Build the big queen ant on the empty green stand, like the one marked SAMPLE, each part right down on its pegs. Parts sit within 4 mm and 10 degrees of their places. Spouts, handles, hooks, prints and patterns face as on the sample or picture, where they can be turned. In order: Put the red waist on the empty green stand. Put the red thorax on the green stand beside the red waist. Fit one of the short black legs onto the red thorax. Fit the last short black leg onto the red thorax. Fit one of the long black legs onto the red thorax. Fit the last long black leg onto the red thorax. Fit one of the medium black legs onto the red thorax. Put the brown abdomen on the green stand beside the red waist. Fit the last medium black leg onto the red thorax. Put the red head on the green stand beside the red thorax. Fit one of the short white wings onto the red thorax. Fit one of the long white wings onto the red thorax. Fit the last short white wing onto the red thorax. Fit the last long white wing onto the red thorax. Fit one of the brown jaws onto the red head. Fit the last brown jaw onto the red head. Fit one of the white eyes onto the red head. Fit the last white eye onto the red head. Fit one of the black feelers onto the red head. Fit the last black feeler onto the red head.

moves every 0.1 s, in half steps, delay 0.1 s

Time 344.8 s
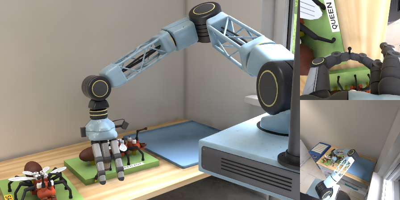C513 R459631558505600491539490408000t500487658i530596676m500508661r470595676e552513604

hold
hold
R506482491
R510462487
R514436495502496499500e522462493
R513422518500492497500e531460494
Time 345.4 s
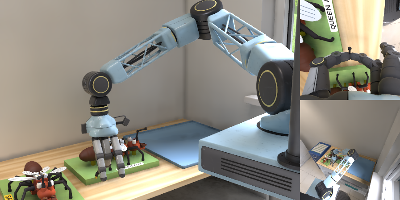C513 R460626556505600491539490408000t500487658i530596676m500508661r470595676e553510604

R522422553501482492500e539464498
R535430586503474488500e543470500
R542446606504468485500e542482503
R545456614504464482500e537488502
R546460615503464480500e530492503
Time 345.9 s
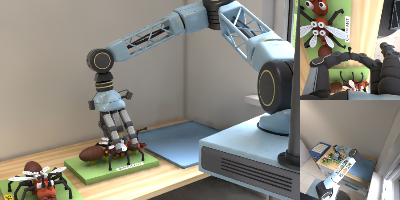C513 R468609574514599495556488418000t500487658i530596676m500508661r470595676e564502603

R546464615503464480500e524492502
R547466617501464482500e520496503
R546472615500464480500e514498502
R543484610500466480500e507504502
R537502597500470483500e501510504
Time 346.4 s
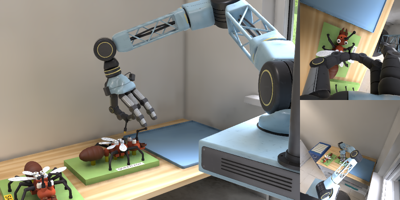C513 R481600603529596502576478439000t500487658i530596676m500508661r470595676e571501604

R529522568500478487500e498518507
R517536540501486492500e492524509
R506538518
R502532506
R501524502502500499500
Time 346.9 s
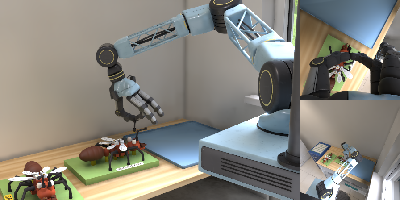C513 R486606616536593507582471450000t500487658i530596676m500508661r470595676e571505606

R500516500
R500508500
hold
hold
hold
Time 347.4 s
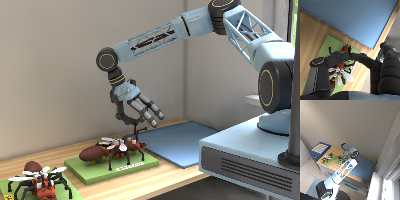C513 R486609616537593507582471450000t500487658i530596676m500508661r470595676e570507606

hold
R500502500
R498504501497500500500
R498506501
R498508501497500500500
R500510500
R499512498
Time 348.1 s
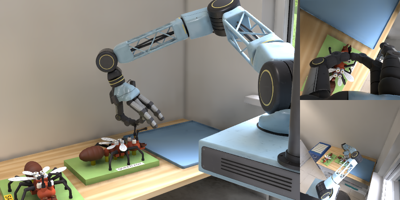C513 R486610617537593506582470451000t500487658i530596676m500508661r470595676e569508607

R500510500
R500506500500502500500
hold
hold
R500502500502500499500
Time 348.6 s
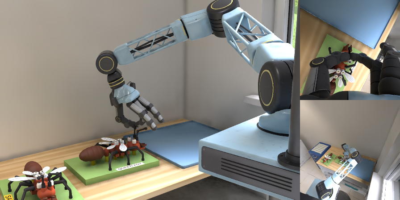C513 R486612616537593505581470450000t500487658i530596676m500508661r470595676e569509607

R502506499502502496500
R500510497504506495500
R499512498504506495500
R499512498502504496500
Re497510502
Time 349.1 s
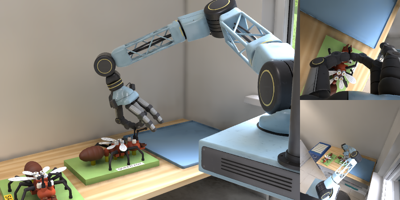C513 R486613616540592505579469447000t500487658i530596676m500508661r470595676e567509607

hold
hold
R502502499t500512492i500499500m500481488r500499500
Rt500504498i500499500m500494497r500499500
R502500499t500499500i500501500m500500501r500501500
Ri500501500m500501500r500501500
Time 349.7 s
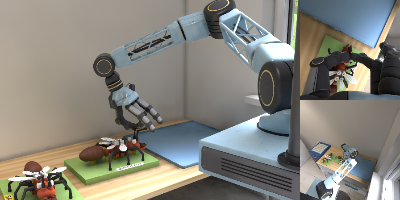C513 R486614616540591505578468446000t500487658i530594676m500508661r470594676e566510607

R500500500t500499500
R500498500t500498500m500502500
R497486500t500496500m500504500
R494474499t500493500i500511494m500509500r500511494
R492468499i500517490m500508499r500517490
R494472499i500517490r500520487
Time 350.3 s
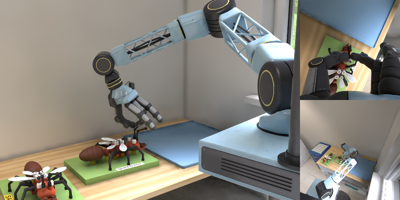C513 R485611616541591505578468447006t500483658i530597675m500512661r470597675e566508606

R499482498t500499500i500516489r500516489
Ri500513490r500513490e504502502
Ri500510492r500509493
Ri500506495
hold
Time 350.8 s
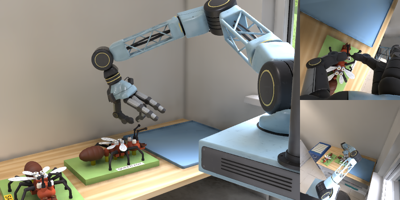C513 R484607616540591505578468447015t500480658i530621660m500518660r470622659e566507606

Ri500501499r500501499
R500498500501502502500i500501499
R499494498501506504500
R498488494502510509500
R496496488502518519500
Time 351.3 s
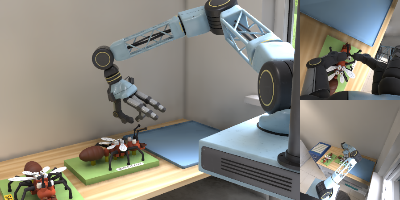C513 R484607615539592505577470444015t500480658i530625657m500518660r470624657e567506606

R494506482502526526500
R494516479501534532500
R492518479500536533500e568510511
R493522480498534531500e567516513
R495524484498530527500e558518511
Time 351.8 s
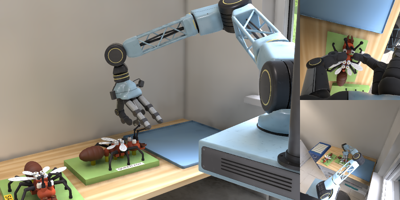C513 R482609611517599499565488425015t500480658i530625657m500518660r470625657e579505607

R496526488497522520500
R498526491496516515500
R498526494497510510500
R500524497
R500520497498502501500
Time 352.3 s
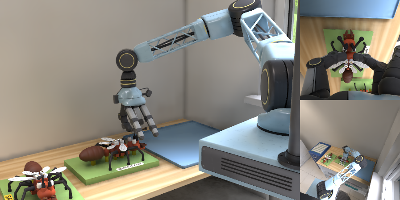C513 R481615608503600496553495416015t500480658i530625657m500518660r470625657e589509609

R500514500
R500506500
hold
hold
R500500500
hold
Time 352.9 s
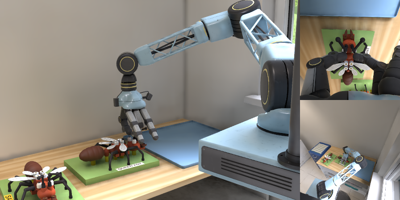C513 R481618608502600495553495415015t500480658i530625657m500518660r470625657e588510609

hold
R500502500
R500506500
R500512500501500502500
R500512500e502512503
R500512500
R497510500
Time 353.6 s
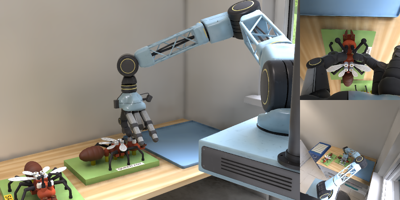C513 R481620608502600496553496415015t500480658i530625657m500518660r470625657e589512610

R497508500
R499510498
R500512500
R502512499t500499501
hold
